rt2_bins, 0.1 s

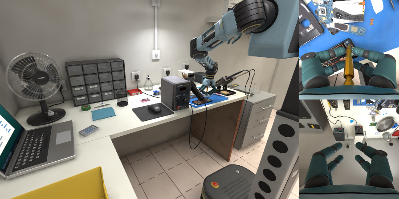R 475 -218 1172, 57 0 -82, 0 100 0, 30, tips 18 -23 131, 19 23 131, -19 23 131, -19 -23 131. L 434 -19 789, 0 -1 -100, -47 -88 0, 13, tips 19 14 109, 19 -14 109, -19 -14 109, -19 14 109. Base. Camera -335 847 1214, 83 -41 -39, -45 -89 -2

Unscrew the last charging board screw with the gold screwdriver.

0 128 128 128 128 128 128 187 128 128 128 128 128 128 128 128 128 128 128 128 127 128 128 128 129 129 249 128 128 128 128 128 128 128 128 128 128 128 128 128 128 128
